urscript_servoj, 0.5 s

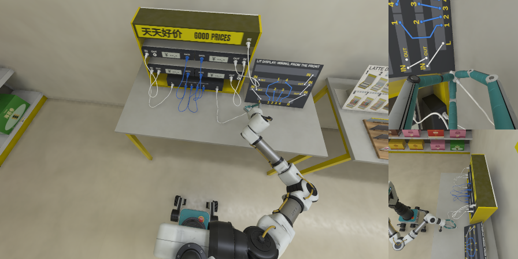R joints 59 48 -57 107 23 -70 -89, 800 -288 97, 79 -9 -61, -47 56 -68, 5, tips 0 -4 197, 11 5 199, -9 5 199. Torso joints 256. Base. Camera 148 1 960, 45 7 -89, 14 -99 0
servoj([1.0302, 0.8413, -0.9935, 1.8651, 0.3993, -1.2247, -1.5566])
rq_move(248)
set_thumb([0.000, -0.004, 0.197])
set_index([0.011, 0.005, 0.199])
set_middle([-0.009, 0.005, 0.199])
set_torso([0.256])
set_base([0.000, 0.000, 0.0000])

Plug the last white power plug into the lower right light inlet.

servoj([1.0811, 0.8747, -0.9441, 1.7388, 0.7157, -0.7803, -1.8440])
rq_move(235)
set_thumb([0.000, 0.005, 0.194])
set_index([-0.015, -0.004, 0.188])
set_middle([0.018, -0.004, 0.187])
